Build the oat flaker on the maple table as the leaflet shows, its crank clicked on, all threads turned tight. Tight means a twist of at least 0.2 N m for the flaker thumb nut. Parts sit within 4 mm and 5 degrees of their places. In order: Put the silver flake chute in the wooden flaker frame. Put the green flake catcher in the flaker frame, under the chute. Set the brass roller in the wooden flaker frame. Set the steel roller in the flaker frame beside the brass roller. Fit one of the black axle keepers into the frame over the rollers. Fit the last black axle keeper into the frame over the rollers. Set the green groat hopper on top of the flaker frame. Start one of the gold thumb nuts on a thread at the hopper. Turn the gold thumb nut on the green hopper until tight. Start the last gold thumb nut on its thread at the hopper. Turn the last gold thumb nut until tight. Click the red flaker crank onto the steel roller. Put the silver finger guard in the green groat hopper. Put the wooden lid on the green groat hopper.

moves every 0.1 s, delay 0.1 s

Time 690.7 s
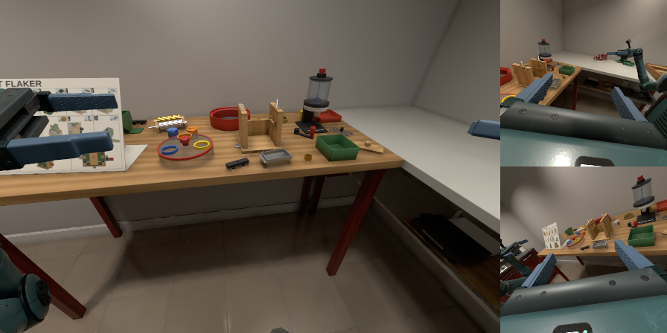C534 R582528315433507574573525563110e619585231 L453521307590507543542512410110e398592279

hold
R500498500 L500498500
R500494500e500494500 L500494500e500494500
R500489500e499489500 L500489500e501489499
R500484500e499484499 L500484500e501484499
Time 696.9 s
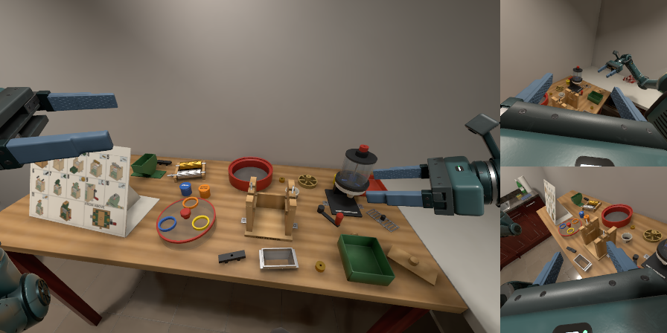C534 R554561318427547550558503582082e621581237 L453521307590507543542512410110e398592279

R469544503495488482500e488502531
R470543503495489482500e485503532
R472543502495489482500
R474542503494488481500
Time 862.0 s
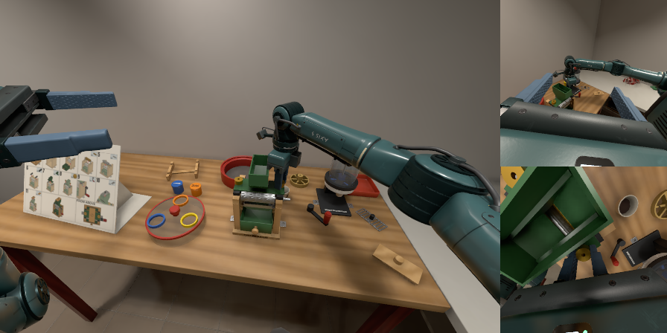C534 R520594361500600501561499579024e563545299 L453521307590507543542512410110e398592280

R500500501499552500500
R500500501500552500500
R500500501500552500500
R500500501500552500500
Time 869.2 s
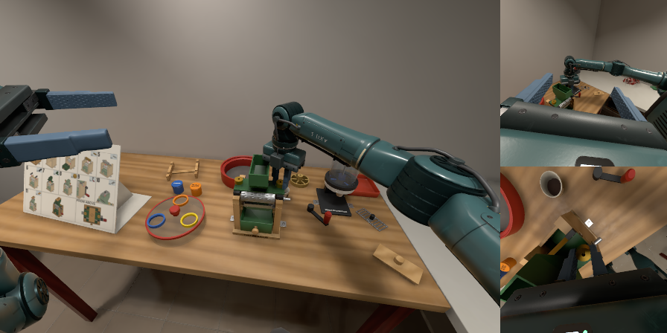C534 R519594361500600501573500432024e563545299 L453521307590507543542512410110e398592280

R501500501500553500500
R501500501500553500500
R501500501500552500500
R501500500500552500500
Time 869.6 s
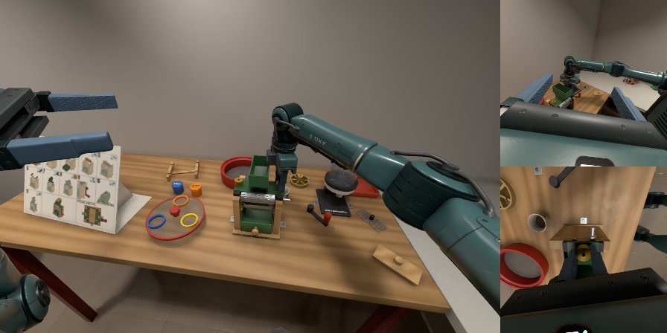C534 R519594361500600501501501400024e562547299 L453521307590507543542512410110e398592279

R501500500500549500500
R501500500500530500500
hold
R501500500500502500500
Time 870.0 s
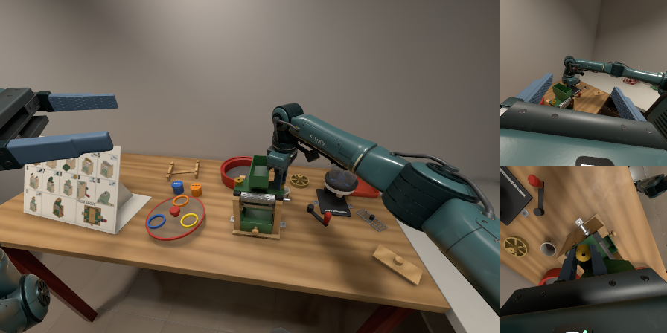C534 R519594361500600501447501415024e562548299 L453521307590507543542512410110e398592279

hold
hold
R501500500500498500511
R501500500500494500500
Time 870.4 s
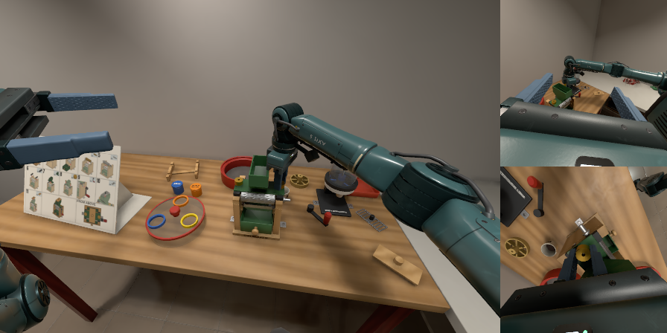C534 R519594361500600501447501415024e562548299 L453521307590507543542512410110e398592279

R501500500500476500500
R500500500500458500500
R499499500500450500500
R500499500500448500500
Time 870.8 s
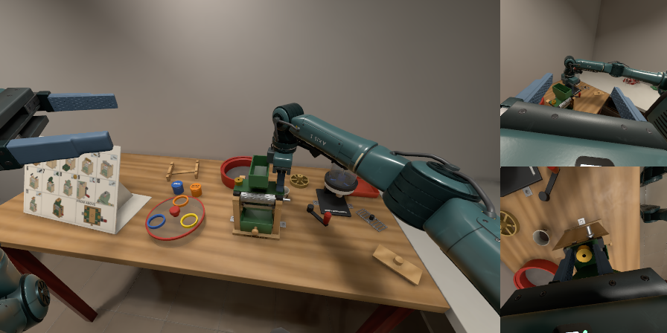C534 R520594361500600501479501402035e562548299 L453521307590507543542512410110e398592279

R500500500500447500500
R500500500500448500500
R499500500500449500500
R500500500500449500500
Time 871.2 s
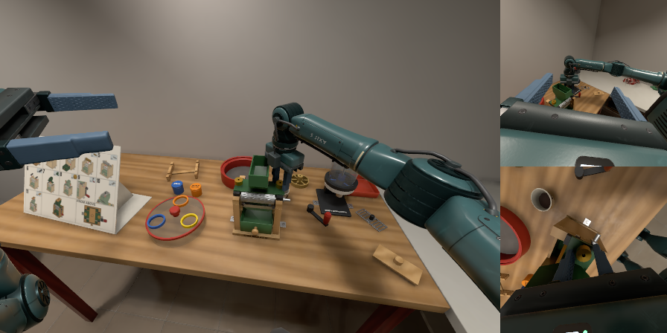C534 R520594361500600501564500423035e562546299 L453521307590507543542512410110e398592279

R500500500500448500500
R500500500500448501500
R500500500500448501500
R500500500500449500500
